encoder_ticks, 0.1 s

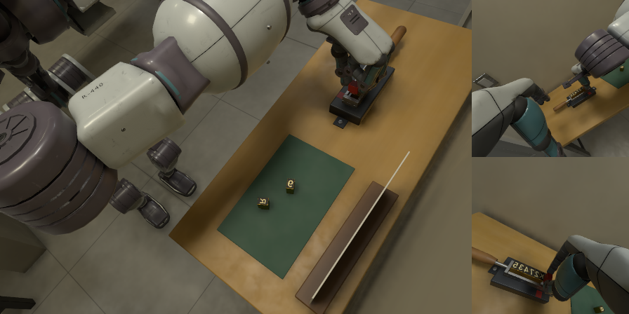R joints 136 -10 -92 82 61 -92 98, 706 358 84, 4 1 -100, 99 -10 4, 5, tips 22 40 153, 24 75 155, 9 56 78. L joints 86 108 -26 120 100 -71 22, 538 527 253, 0 0 -100, -100 0 0, 119, tips 21 14 152, 30 -128 154, 6 -130 154. Torso joints 287. Camera 851 -45 582, -41 26 -87, 76 62 -18
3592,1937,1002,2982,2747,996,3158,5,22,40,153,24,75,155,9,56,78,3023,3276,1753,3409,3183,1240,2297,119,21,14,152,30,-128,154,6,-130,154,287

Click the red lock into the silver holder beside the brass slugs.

3587,1936,999,2982,2742,997,3162,0,22,52,150,25,61,150,9,56,78,3023,3275,1754,3409,3182,1240,2298,119,21,14,152,30,-129,154,6,-130,154,287
